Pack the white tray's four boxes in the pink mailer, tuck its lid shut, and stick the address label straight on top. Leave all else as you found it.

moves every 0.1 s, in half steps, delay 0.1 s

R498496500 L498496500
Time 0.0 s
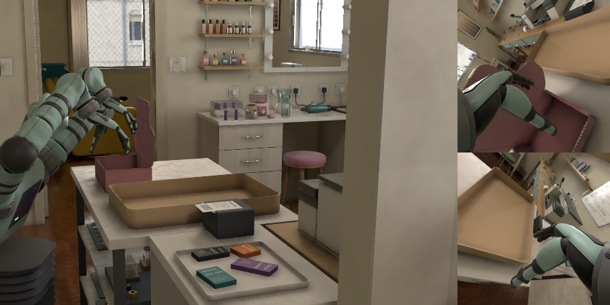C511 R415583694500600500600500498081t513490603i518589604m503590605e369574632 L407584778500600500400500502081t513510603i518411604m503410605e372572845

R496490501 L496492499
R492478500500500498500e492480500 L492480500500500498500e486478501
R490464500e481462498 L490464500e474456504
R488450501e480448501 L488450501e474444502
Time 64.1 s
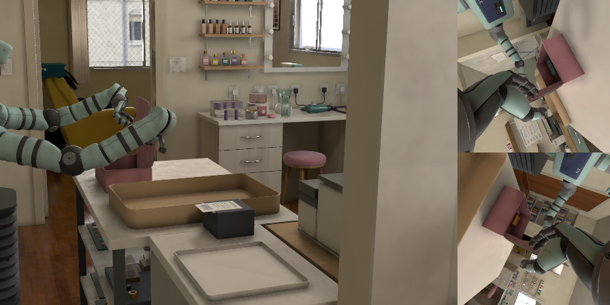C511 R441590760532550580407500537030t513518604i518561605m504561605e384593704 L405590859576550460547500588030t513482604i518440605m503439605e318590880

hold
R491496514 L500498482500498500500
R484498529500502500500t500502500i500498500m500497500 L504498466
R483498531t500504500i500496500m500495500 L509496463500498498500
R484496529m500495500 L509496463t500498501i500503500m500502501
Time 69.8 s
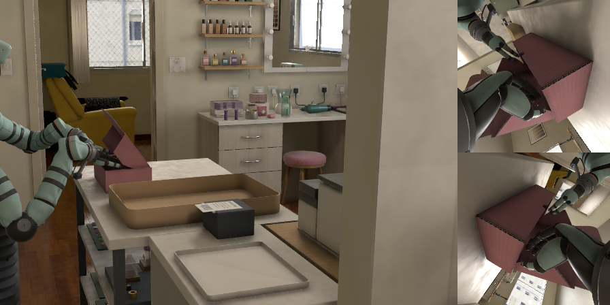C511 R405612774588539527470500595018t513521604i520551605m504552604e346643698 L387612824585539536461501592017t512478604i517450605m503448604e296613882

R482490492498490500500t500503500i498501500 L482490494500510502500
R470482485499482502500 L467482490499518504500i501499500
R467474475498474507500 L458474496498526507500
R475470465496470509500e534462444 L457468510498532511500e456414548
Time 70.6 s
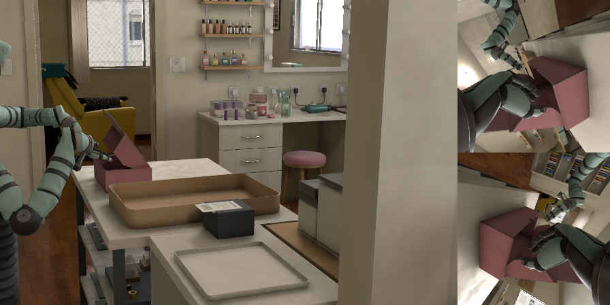C511 R400604764572548549443501582018t513524604i518555605m504554605e356631680 L376605827587549508491499600018t513476605i518445606m503446605e283586895

R543468465491512537500t500487500i500513500m500513500 L495430532467490510500
R550470476489530546500t500483500i500517500m500516500 L498422519455476511500
R554474485486542553500t500482500i500518500m500518500 L503418512449464510500
R559478498486546553500t500482500i500518500m500518500 L504416507447458511500e489474498
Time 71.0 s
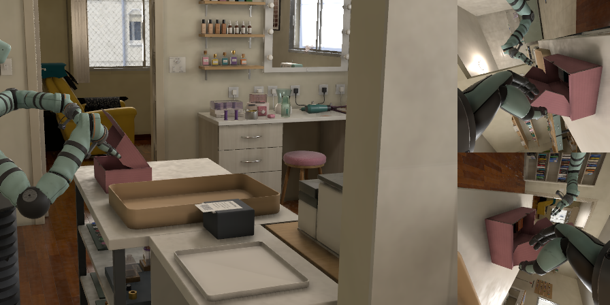C511 R409599756559569542449492586043t513512605i518567606m504567605e365615673 L375591834583556500486521597029t513482605i518440606m503440605e275570896

R564482511487546550500t500483499i500515499m500517500e531458511 L503412505443456512500e500504500
R572490534487546550500i500509498e554434561 L506416490439454513500e530534503
R578496559485544549500e559430589 L514420472437452513500
R576500566488540544500 L521432452439452511500
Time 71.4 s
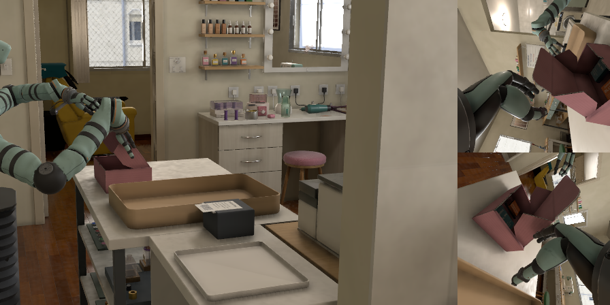C511 R423596758535592517487487598081t513491604i518588605m504588606e377598680 L376573834576565500453554570030t513482604i518439606m503440605e276569896

R566502562489536540500 L524448428443454510500
R549510556491530531500 L523460418450460508500
R527520553493524522500 L520468421458466506500
R501534553497516513500 L516480422464470505500
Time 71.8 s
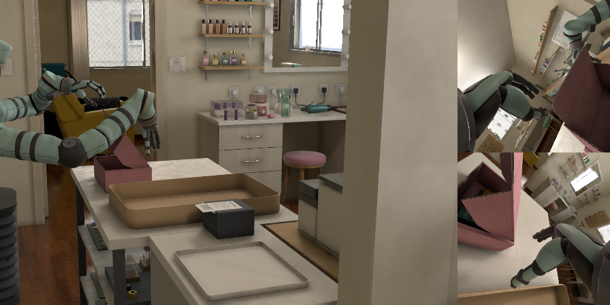C511 R437598771506600502516497599081t513490603i518585605m504589606e385585701 L381562821570571495431570521030t513482605i518439606m503440605e303575890

R473548552499506502500 L515494418472476505500
R465556543 L516508414479482505500
R467552535 L518516413483486504500
R474546519i500504499 L517520418482486502500
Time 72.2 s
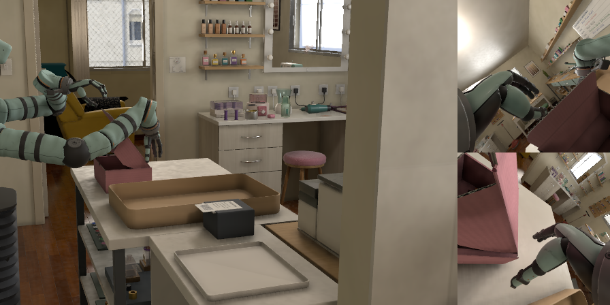C511 R434608782500600499523501597081t513490603i518585605m504590606e385589708 L386561804568572491427568492030t513482605i518439606m503440605e327573874

R481540505 L516520420482486502500
R485528497 L512516429486490501500
R485514496 L507512445490492502500
R487504497 L503506468494496501500
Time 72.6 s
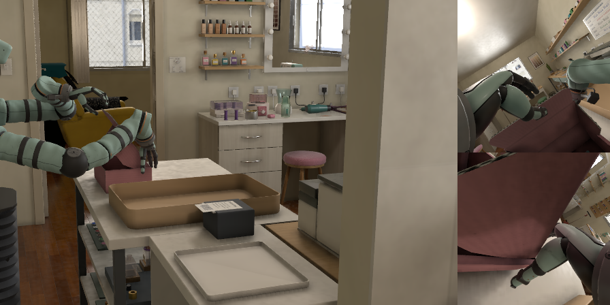C511 R430618784500600500523500597081t513490603i518588605m504590606e384596707 L390566786568573489427564476030t513482605i518439606m503440605e340575855

Le502496493
L496498501
hold
hold
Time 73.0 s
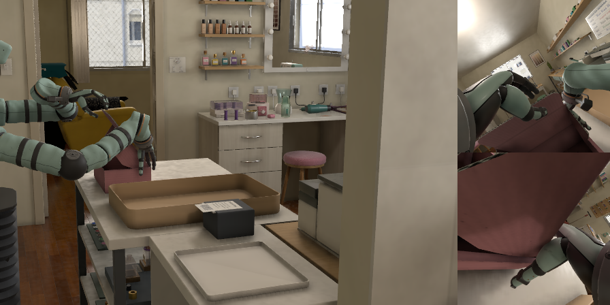C511 R429619784500600500523500597081t513490603i518589604m504590606e383597706 L391567782567573488427563473030t513482605i518439606m503440605e342575851

hold
L496496501
R499496502 L497496503
L497496503
hold
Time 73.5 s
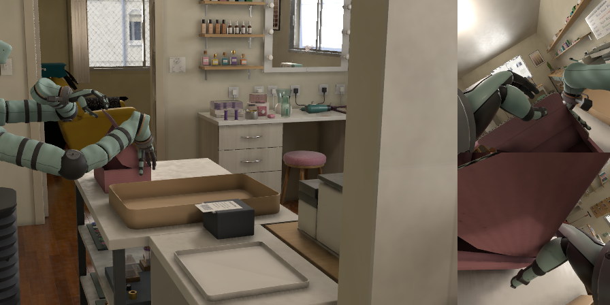C511 R429619784500600500523500597081t513490603i518589604m504590606e383597706 L391567782567573488427563473030t513482605i518439606m503440605e342575851

hold
R490498502 L505508505497496505500
R486498503500498500500 L514518509496494507500t500497500i500505500m500503500
R490498502 L515522511t500494500i500507500m500505500
L513520509501500498500i500507500m500505500
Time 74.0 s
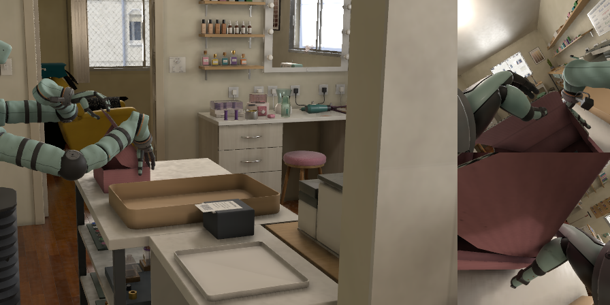C511 R428619784500600500523500597081t513490603i518589604m504590606e383597706 L393569783565575489426560470029t513482605i518440606m503440605e342576851

Rt500499499 L508514506504500491500t500495500i500507499m500505500
L503512503507500486500t500496500i500507499m500505500
L500508502506500484500t500496500i500502500m500505500
Rt501500500 L500506502505500486500t500496500m500505500
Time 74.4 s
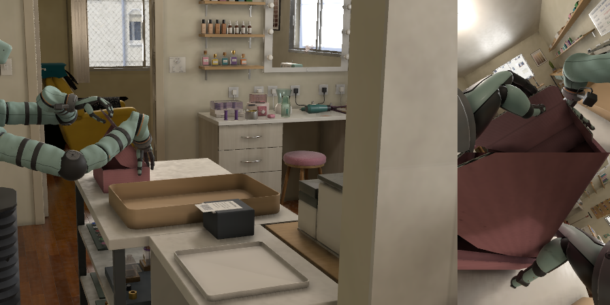C511 R428619784500600500522500597081t513489603i518589604m504590606e383597706 L396573785570571491430565472015t513475605i518448605m503447605e341579853

Rt501501500 Lt500495500m500505500
Rt501503501 L498498500t500495500m500503500
Rt500503501 Lt500495500m500499500
Rt500504501 L496498501500500498500t500495500m500499500
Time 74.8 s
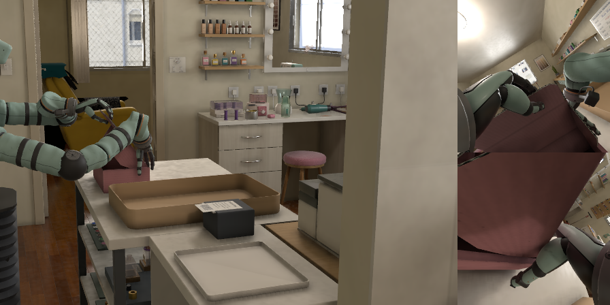C511 R428619784500600500522500597081t513490603i518589604m504590606e383597706 L396574785574567493434570474008t513470605i518449606m503451606e341580854

Rt500504501 Lt500495500
Rt500504501 Lt500497499i499503499m500502499
Rt500502500 L496500499504500491500t501488495i499511497m500507498
Rt500500499 L491502498508500482500t502478489i499518493m500511496
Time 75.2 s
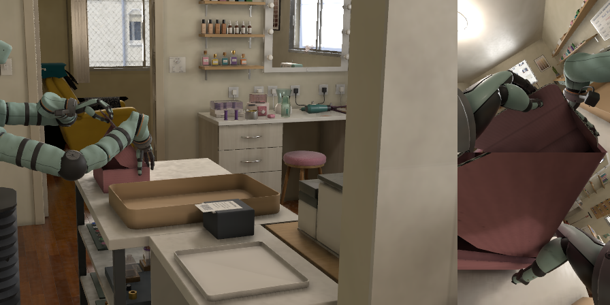C511 R428619784500600500522500597081t513494604i518589604m504590606e383597706 L396574785574567492434570474003t513465605i518449606m503450606e341581854

Rt500499499 L489504497510500473500t504471483i499521490m501512494e496502507
Rt500496500 L489508497514500464500t504472483e496500507
L486510495517500459500m501511494e498502507
Rt499497500 L486512495516500457500t503473484e499504502
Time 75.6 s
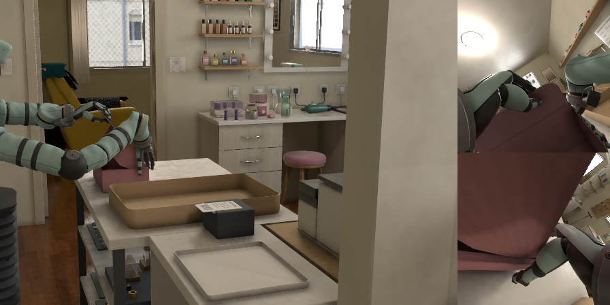C511 R428619784500600500522500597081t513494603i518589604m504590606e383597706 L395575785586550497450584480000t514462603i518452605m504453605e340582855

Rt499497500 L486514495518500456500i499521489
L486518495516500457500
Rt500499500 L486522495513500462500
L489526497513500468500e502510493
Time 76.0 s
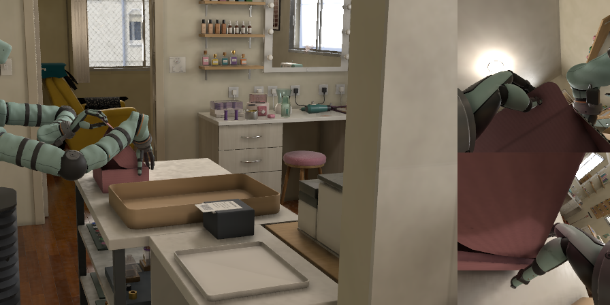C511 R428619784500600500522500597081t513489603i518589604m504590606e383597706 L393578784598520502480598492000t514462603i518452605m504453605e340584855

L489530497512500474500
L491532496509500477500
L498534499506500482500
L505538503505500486500t502475485i498523489
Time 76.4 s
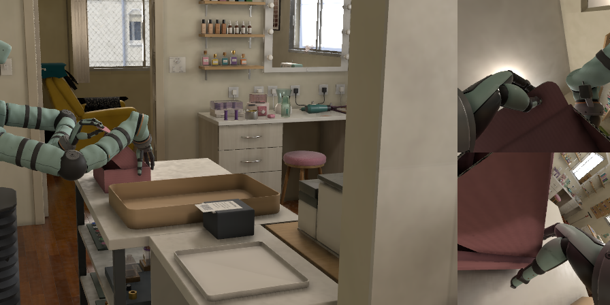C511 R428619784500600500523500597081t513490603i517590604m504590606e383597706 L390584782600499503501600500000t514461603i518451605m504453605e340588853

L512538505504500491500
Ri503497501 L516536506503498495500t501483491i498519492m500511495e501514494
Ri503496502 L512528505t500495498i499507498m500505498
Ri504495502 L506516501t500501500i498500500m500501500
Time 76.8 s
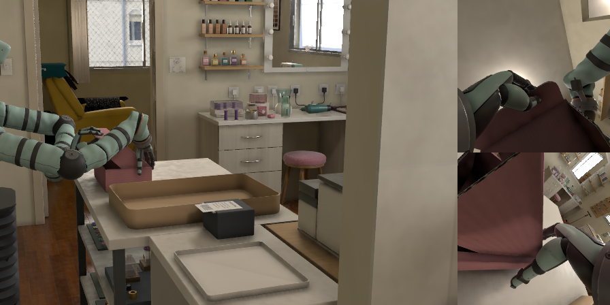C511 R428619784500600500523500597081t513490603i514592603m504590606e383597706 L390591782599489502511599503000t515459602i520450606m504450606e340593851

Ri504496502 L504510499t500500499i496497500m500500499
R494498499500498500500i504497502 L504510501t500500499i499497499m500500499
Ri505497502 L507512502499500504500t500501499i499498499m500500499
L509514504498500507500t500508501i499495500m500498500
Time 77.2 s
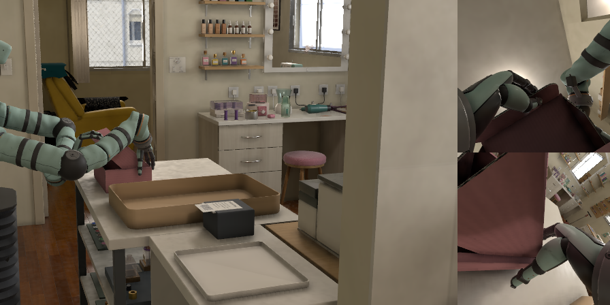C511 R428619784500600500523500597081t513490603i516590604m504590606e383597706 L390595782599489502511599504002t514462603i519447606m504447606e339595851

L510516506498498507500t499516502i499490500m500493499
L510516506498498509500t499521502i499483499m500487498
Ri504496502 L512516505495500512500t499521501i499479498m500485498
L512516507493500514500t499515500i499483498m500488498
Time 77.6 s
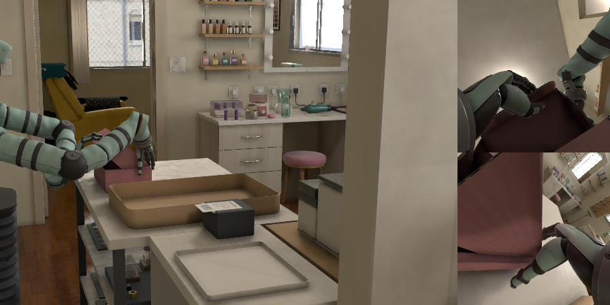C511 R428619784500600500524500597081t513490603i517589604m504590606e383597706 L392598783600493503507600503027t514475604i518436605m504435605e339597851

Ri504496502 L512516507492500518500i499489498m500494499
L514514507493500520500t500504500i499496499m499501500e499498502
L514512507493500520500i500501500m499506501e500494502
L514512507491498521500i501507502m499509501e499496504
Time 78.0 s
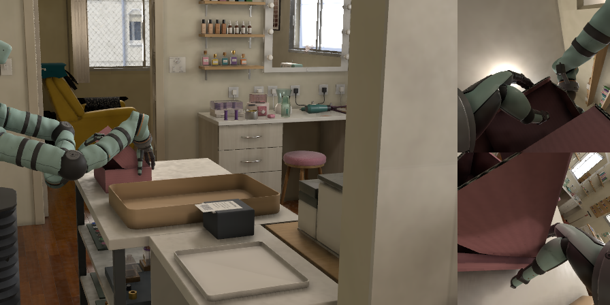C511 R428619784500600500524500597081t513490603i517589604m504590606e383597706 L394602784600504502496600498060t513490604i517418603m504417603e338598851

Ri504496502 L516512508491498523500i501510502m499512501e499498504
L516510508493500520500i501509501m499515501
Ri504495502 L510506506493500514500i500506501m499517501
Lm499514501
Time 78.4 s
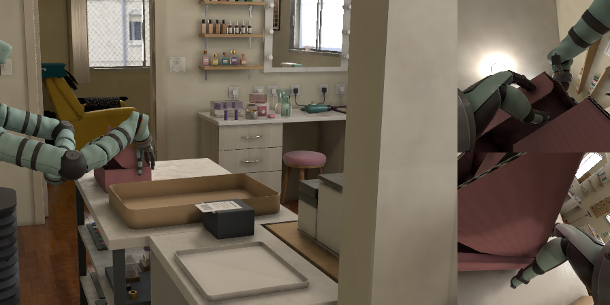C511 R428619784500600500524500597081t513490603i518589604m504590606e383597706 L397606785598518502482598493053t513491604i518428605m504422604e338597852

Lm499510500
Lm499506501
Ri502498501 Lm500503501
L500496502499500504500m500500501
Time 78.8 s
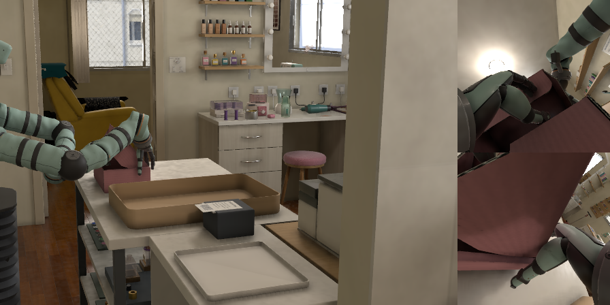C511 R428619784500600500523500597081t513490603i520588605m504590606e383597706 L397606785598520502480598492045t513491604i518430606m503435604e338598852

Ri501499501 L493490498497500513500m500498501
L484482494493500522500m500497501
Ri500499500 L470474489489500530500m500496500
L462466487484500537500m500495500e499504502
